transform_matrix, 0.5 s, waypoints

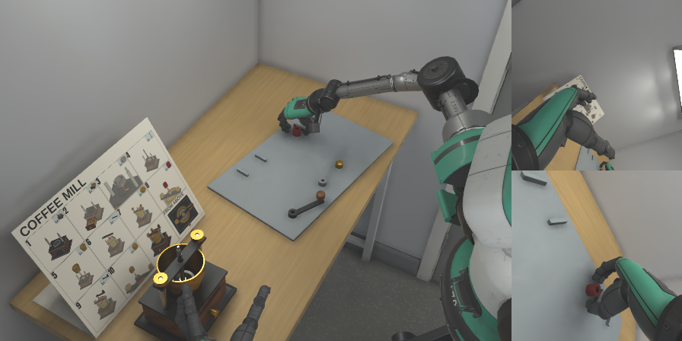R 340 -781 27, -10 -29 -95, 94 -35 0, 41, tips 14 19 124, 23 74 125, 6 75 125, -10 40 66, -21 39 59. L 499 56 396, -4 -98 17, -99 6 12, 96, tips 15 12 123, 21 -106 124, 4 -106 125, -13 -107 122, -28 -104 102. Base. Camera 448 534 1096, 1 -73 -69, -100 -1 0
right matrix: 0.334 0.937 -0.105 0.340 0.890 -0.350 -0.294 -0.781 -0.312 0.005 -0.950 0.027; gripper: 0.041; thumb: 0.014 0.019 0.124; index: 0.023 0.074 0.125; middle: 0.006 0.075 0.125; ring: -0.010 0.040 0.066; little: -0.021 0.039 0.059
left matrix: 0.125 -0.991 -0.044 0.499 0.167 0.065 -0.984 0.056 0.978 0.115 0.174 0.396; gripper: 0.096; thumb: 0.015 0.012 0.123; index: 0.021 -0.106 0.124; middle: 0.004 -0.106 0.125; ring: -0.013 -0.107 0.122; little: -0.028 -0.104 0.102
base: 0.000 0.000 0.000

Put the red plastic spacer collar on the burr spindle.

right matrix: 0.334 0.937 -0.105 0.340 0.889 -0.350 -0.294 -0.781 -0.312 0.005 -0.950 0.027; gripper: 0.015; thumb: 0.015 0.033 0.124; index: 0.023 0.063 0.125; middle: 0.006 0.063 0.125; ring: -0.010 0.040 0.065; little: -0.021 0.040 0.059
left matrix: 0.125 -0.991 -0.044 0.499 0.167 0.065 -0.984 0.056 0.978 0.116 0.174 0.396
